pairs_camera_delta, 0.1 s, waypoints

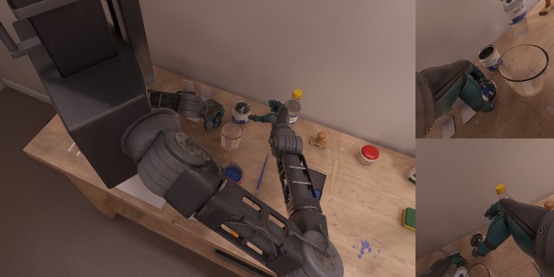R 190 -99 1021, -58 -29 76, 77 -51 39, 88, tips 15 -5 124, 21 99 125, 4 99 125, -13 99 122. L 21 -64 1147, 1 53 85, -63 66 -40, 63, tips 16 -10 124, 21 -88 125, 4 -88 125, -12 -83 122. Base. Camera 979, 0 -54 -84

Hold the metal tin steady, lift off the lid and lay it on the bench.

R: position x=+22 y=+0 z=-39 rotation rx=-5.5 ry=+3.6 rz=+3.2 grip=+1 thumb thumb_x=+0 thumb_y=-1 thumb_z=+0 index index_x=+0 index_y=+1 index_z=+0 middle middle_x=+0 middle_y=+0 middle_z=+0 ring ring_x=+0 ring_y=+0 ring_z=+0 | L: position x=-1 y=+12 z=+16 rotation rx=-0.2 ry=+0.2 rz=+0.7 grip=-14 thumb thumb_x=+1 thumb_y=-35 thumb_z=-8 index index_x=-1 index_y=+20 index_z=-2 middle middle_x=+1 middle_y=+14 middle_z=-2 ring ring_x=+0 ring_y=+0 ring_z=+0 | base forward=+0 left=+0 turn_left=+0.0
